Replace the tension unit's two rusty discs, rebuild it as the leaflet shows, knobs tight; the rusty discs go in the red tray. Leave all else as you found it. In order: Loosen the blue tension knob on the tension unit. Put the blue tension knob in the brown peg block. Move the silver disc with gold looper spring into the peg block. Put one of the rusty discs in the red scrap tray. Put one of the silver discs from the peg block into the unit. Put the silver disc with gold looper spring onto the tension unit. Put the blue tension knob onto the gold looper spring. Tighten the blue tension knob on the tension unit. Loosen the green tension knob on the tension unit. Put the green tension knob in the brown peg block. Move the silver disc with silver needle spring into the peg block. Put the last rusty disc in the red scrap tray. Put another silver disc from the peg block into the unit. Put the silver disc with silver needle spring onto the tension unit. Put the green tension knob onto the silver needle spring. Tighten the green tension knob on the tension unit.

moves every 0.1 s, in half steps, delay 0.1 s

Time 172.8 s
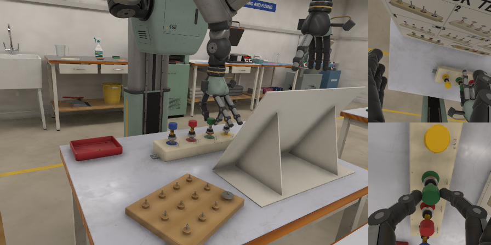C517 R523560466500600500567500426024t500480645i523604628m500522648r477604628e480435435 L590509454500600500424500436126t500576645i523426647m500426647r477426647e582423529

Rm500506499
Rt500500501m500500499
Rt500504501m500497499
hold
hold
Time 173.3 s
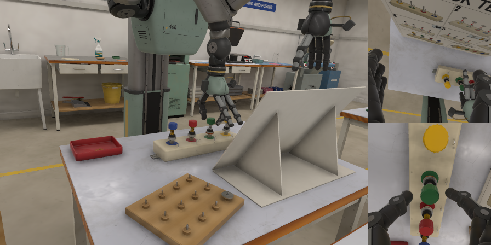C517 R523560466500600500567500425047t500466645i523604628m500531647r477604628e480435435 L590509454500600500424500436126t500576645i523426647m500426647r477426647e582423529

Rt500502500
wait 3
R498500501500544500500
R500500500500588500500
R499498498500606500500
R498498501500608500500e490518487
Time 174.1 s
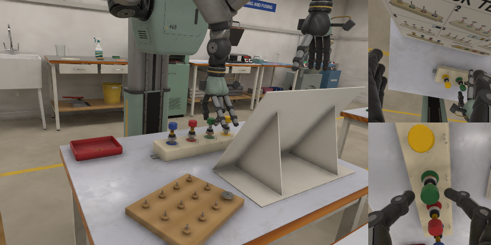C517 R523560466500600500539500408044t500469645i523604628m500530647r477604628e479437433 L590509454500600500424500436126t500576645i523426647m500426647r477426647e582423529

R496498501500608500500
R497498503500606500500
R499500503500606500500
R498500501500606500500e495520491
R498498501500606500500
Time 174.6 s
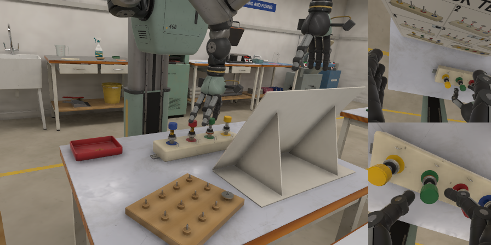C517 R523560466500600500442500419043t500469645i523604628m500530647r477604628e476443430 L590509454500600500424500436126t500576645i523426647m500426647r477426647e582423529

R496498501501604502500
R497498503500606500500
R499498503500606500500e495518493
R499500503500608500500
R499498503500606500500
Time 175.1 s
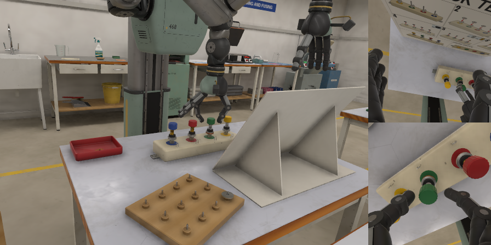C517 R522560466500600500400500505043t500469645i523604628m500530647r477604628e474448427 L590509454500600500424500436126t500576645i523426647m500426647r477426647e582422529

R499498503501606502500
R499498503501606502500e499518496
R499500503500606500500
R501498502500606500500
R499500503500606500500e499518498
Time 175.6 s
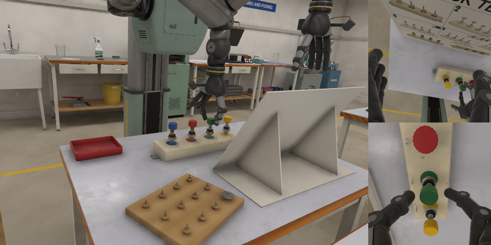C517 R523560466500600500452500588043t500469645i523604628m500530647r477604628e472454425 L590509454500600500424500436126t500576645i523426647m500426647r477426647e582422529

R499498503500608500500
R500498504500606500500
R499500503501606502500e499516498
R501500502500606500500e499508498
R501498502500608500500e506492504
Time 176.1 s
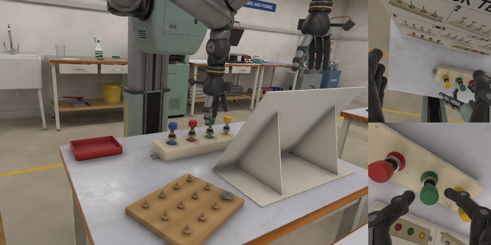C517 R523560466500600500539500592043t500469645i523604628m500530647r477604628e471459424 L590509454500600500424500436126t500576645i523426647m500426647r477426647e582423529

R499498503500608500500
R501498502500606500500e497510497
R498498501500606500500e500508500
R498498501500606500500e500492500
R501500502500604500500e503494501
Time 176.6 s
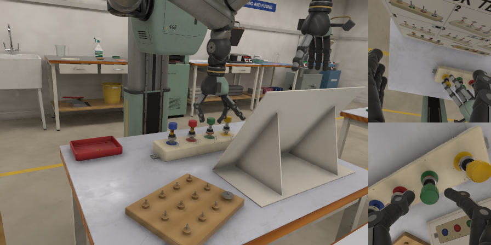C517 R523560466500600499600500504043t500469645i523604628m500530647r477604628e471459424 L590509454500600500424500436126t500576645i523426647m500426647r477426647e582423529

R501498502500600500500
R499496503500562500500
R498500501500522500500
R498500501
hold
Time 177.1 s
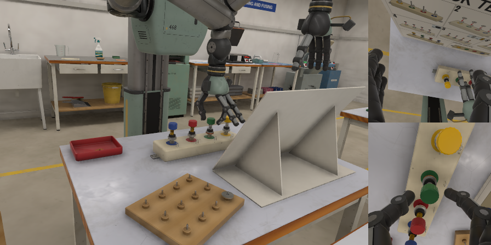C517 R523560466500600499580500441043t500469645i523604628m500530647r477604628e471460424 L590509454500600500424500436126t500576645i523426647m500426647r477426647e581423529

R499498503
hold
Rt500513500m500488500
hold
Rt500511500m500489500
hold
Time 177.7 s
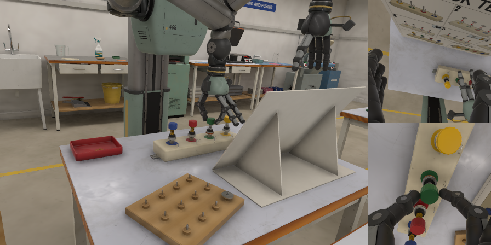C517 R523560466500600499581500441026t500478645i523604628m500521647r477604628e471460424 L590509454500600500424500436126t500576645i523426647m500426647r477426647e581423529

Rt500508499m500492498
Rt500511498m500489497
Rt500514497m500486495
Rt500516496m500483494
Rt500518494m500482493
Rt500519493
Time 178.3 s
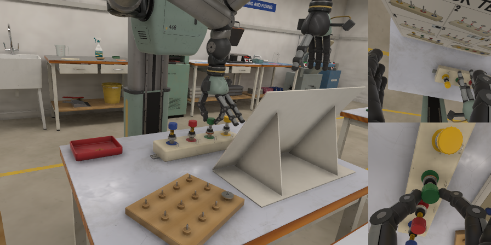C517 R523560466500600500581500441022t500480646i523604628m500520648r477604628e471459424 L590509454500600500424500436126t500576645i523426647m500426647r477426647e581423529

hold
hold
R503500501500456500500
R501500502500410500500e505484502
R501500502499394498500
R501500502499390498500
